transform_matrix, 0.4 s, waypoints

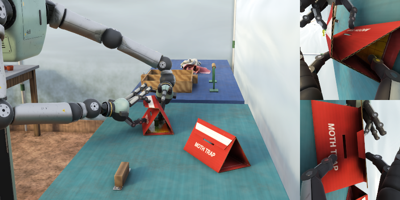R 561 30 897, 80 57 -19, 21 3 98, 63, tips 0 -39 145, 23 103 129, 0 42 146, -23 103 129. L 621 128 882, -4 -94 -35, -17 35 -92, 82, tips 0 50 145, 23 -102 130, 0 -49 147, -23 -103 129. Base. Camera 768 -1473 1319, -12 96 -24, 99 12 -2
right matrix: -0.562 0.211 0.799 0.561 0.821 0.029 0.570 0.030 0.098 0.977 -0.190 0.897; gripper: 0.063; thumb: 0.000 -0.039 0.145; index: 0.023 0.103 0.129; middle: 0.000 0.042 0.146; ring: -0.023 0.103 0.129
left matrix: -0.985 -0.169 -0.045 0.621 -0.018 0.352 -0.936 0.128 0.174 -0.921 -0.349 0.882; gripper: 0.082; thumb: 0.000 0.050 0.145; index: 0.023 -0.102 0.130; middle: 0.000 -0.049 0.147; ring: -0.023 -0.103 0.129
base: 0.000 0.000 0.000

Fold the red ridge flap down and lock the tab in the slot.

right matrix: -0.555 0.446 0.702 0.561 0.804 0.072 0.590 0.029 0.212 0.892 -0.398 0.894; gripper: 0.046; thumb: 0.000 -0.033 0.144; index: 0.023 0.099 0.133; middle: 0.000 0.032 0.145; ring: -0.023 0.099 0.133
left matrix: -0.984 -0.174 -0.046 0.620 -0.018 0.351 -0.936 0.129 0.179 -0.920 -0.348 0.878; gripper: 0.092; thumb: 0.000 0.062 0.144; middle: 0.000 -0.048 0.146
